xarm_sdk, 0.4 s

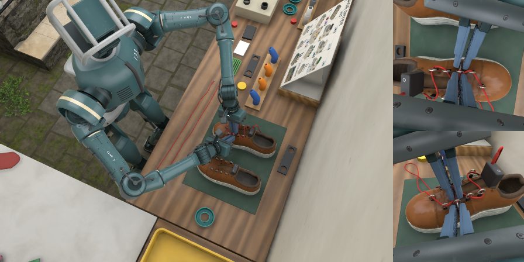R 539 48 79, 30 79 -53, 93 -13 33, 6. L 538 83 93, 30 -25 -92, -93 13 -34, 5. Base. Camera 676 -530 1392, -20 38 -90, 90 43 -2
right.set_servo_cartesian([538.8, 47.7, 79.0, 147.8, -51.1, 108.4])
right.set_gripper_position(49)
left.set_servo_cartesian([538.5, 83.0, 92.6, -159.5, -11.3, -101.8])
left.set_gripper_position(36)
base.move(0.0, 0.0, 0.0)

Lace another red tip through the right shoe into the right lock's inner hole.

right.set_servo_cartesian([538.9, 47.6, 79.2, 148.5, -51.1, 107.9])
right.set_gripper_position(0)
left.set_servo_cartesian([538.4, 82.8, 92.5, -159.5, -11.3, -101.8])
left.set_gripper_position(2)
base.move(-0.2, 0.1, 0.0)
